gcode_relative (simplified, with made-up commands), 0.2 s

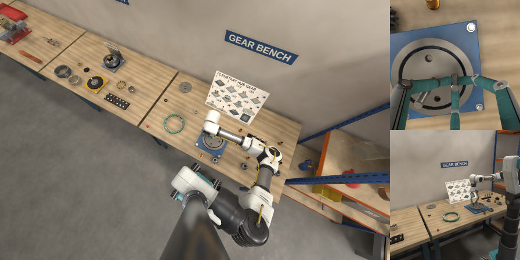R 379 173 72, 0 0 -100, 50 87 0, 9, tips 0 -11 199, 9 5 199, -10 6 199. Base. Camera 23 31 1122, 29 22 -93, 60 -80 0

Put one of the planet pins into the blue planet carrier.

G91 G1 X-0.5 Y-0.7 Z-3.8 A0.0 B0.0 C0.0 S0.0
